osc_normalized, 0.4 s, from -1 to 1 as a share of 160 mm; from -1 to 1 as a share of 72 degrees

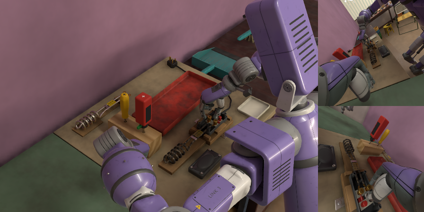R 434 -50 905, 0 0 -100, 62 79 0, 11, tips 15 29 124, 15 66 126, 6 43 74, -10 40 66. L 329 359 982, 0 0 -100, -36 93 0, 0, tips 21 -44 80, 17 -46 124, 6 -44 75, -10 -40 66. Base. Camera -335 856 1926, 58 -50 -64, -64 -77 2

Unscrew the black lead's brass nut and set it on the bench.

[0.000, 0.002, 0.000, 0.001, 0.004, 0.045, 0.93, 0.000, 0.039, 0.000, 0.001, -0.025, 0.000, 0.000, 0.000, 0.000, 0.000, 0.000, 0.000, 0.000, 0.000, 0.000, 0.000, 0.000, 0.000, 1.00, 0.000, 0.000, 0.000, 0.000, 0.000, 0.000, 0.000, 0.000, 0.000, 0.000, 0.000, 0.000, 0.000, 0.000, 0.000]
